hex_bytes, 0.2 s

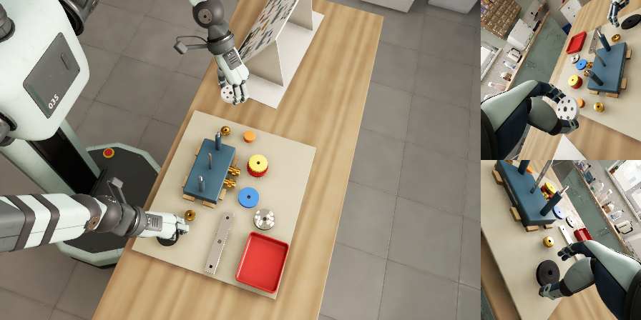R -129 890 240, 0 100 2, 100 0 3, 64, tips 12 1 105, 20 77 106, 6 77 105, -9 34 56. L 17 779 557, 0 100 0, -65 0 76, 42, tips 13 -12 105, 20 -67 105, 5 -67 106, -9 -36 47. Base. Camera 936, 5 90 43, 100 -5 0

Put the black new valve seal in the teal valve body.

7F47FF803800800800334800800800800800800800800800800800800800800800800800800A85800800800800800800800800800800800800800800800
